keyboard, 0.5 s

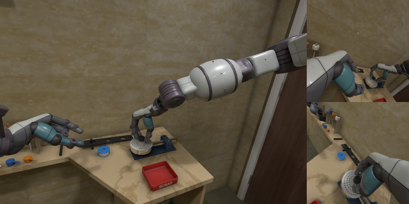R -26 384 616, 0 100 -1, -77 0 64, 32, tips 22 32 153, 33 85 155, 9 84 154. L -220 281 431, 78 49 38, 41 4 -91, 29, tips 21 -24 153, 22 -92 154, 8 -54 93. Base. Camera 476, 2 33 94, 100 -6 0

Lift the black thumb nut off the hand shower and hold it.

R> a2 s1 e56
